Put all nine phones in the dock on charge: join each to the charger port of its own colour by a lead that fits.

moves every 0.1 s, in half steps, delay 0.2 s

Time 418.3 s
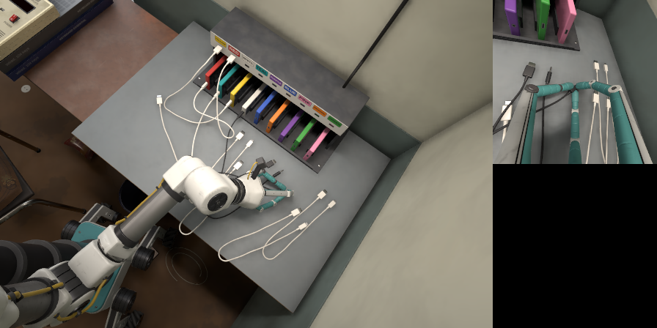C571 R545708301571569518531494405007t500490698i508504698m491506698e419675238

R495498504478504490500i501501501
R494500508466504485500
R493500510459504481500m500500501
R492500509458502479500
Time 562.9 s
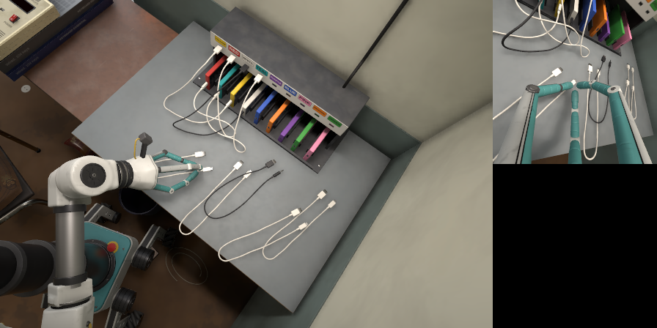C571 R484701314566569529552485416004t500491699i507504699m492504699e431670206

R515532502500498500500t500499500i501501500m499501500
R504524501
R500518500
R498510501
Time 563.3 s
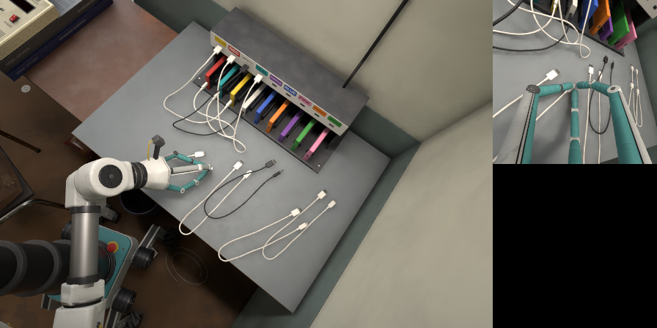C571 R489706316566569530553486416008t500490700i509505699m491505700e433669206

hold
hold
hold
R498502501496500499500t500496501i502501500m498501500
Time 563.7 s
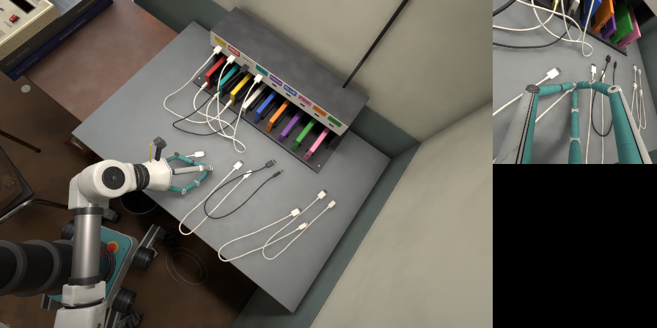C571 R489708316566569530553486417008t500490699i509505699m491506700e433669205

R499500502491500498500t500495501
R498500507489500497500t500494501i502501500
R497502509489500497500
R495502510484500494500
R495502510480500489500t500498500
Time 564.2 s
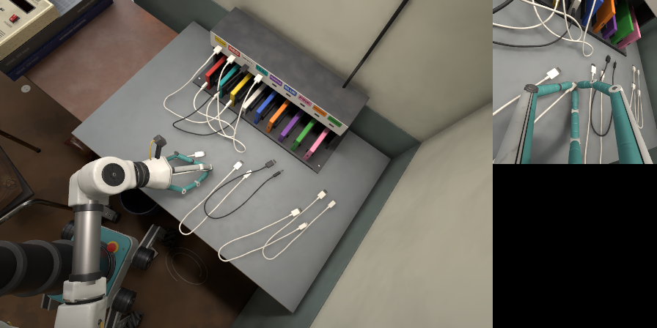C571 R489708316567569528553482417013t500486700i511506699m489507700e434670207

R494502508479502485500e502510541
R493502506480502481500m498499500e502508537
R491504505486502479500t500501500e502506527
R489506505491500478500i498499500m501499500
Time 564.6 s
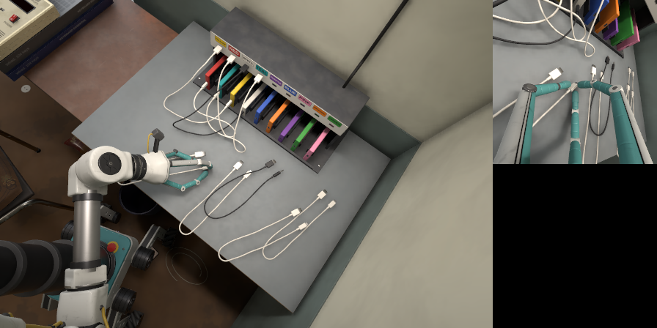C571 R489708317571568520551471419015t500484699i512507699m489507700e433672213

R490506503495500483500t500505499i493496498m507496498
Rt500508498i489494496m511494496
Rt500506498i493496497
Rt500505498i495497498
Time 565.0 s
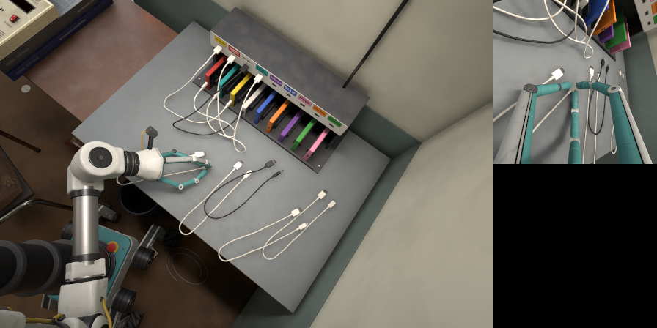C571 R488709318578561517547461421007t500488699i507504698m492505699e433672216

Rt500506498i495498498m506494498
Rt500503499i497499499m502495499
hold
hold
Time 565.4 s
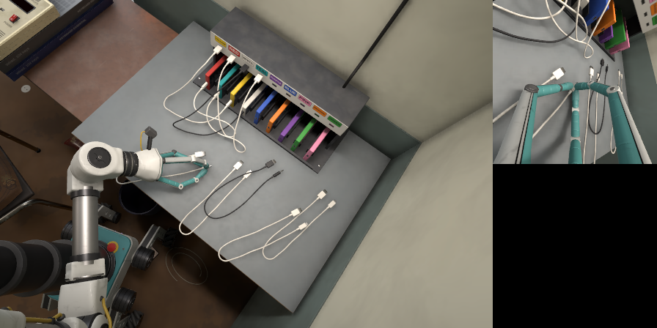C571 R488709318578560516547460421003t500490698i506503697m494505698e433672217

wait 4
Rt500504499m503494498
Rt500503499
R498496501t500504499
R500492500t500505499i496498499m504493498
R500484500t500504499i497499500m503494499
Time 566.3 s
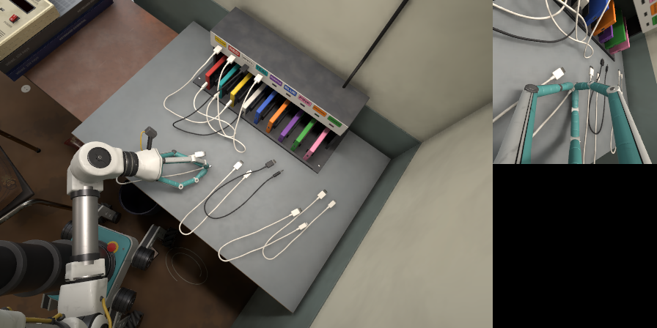C571 R488709318578560516547460421003t500489698i506503697m494504698e433672217

R499478498i498500500m502495499
R498474499
R498474499m503494498
R498476501
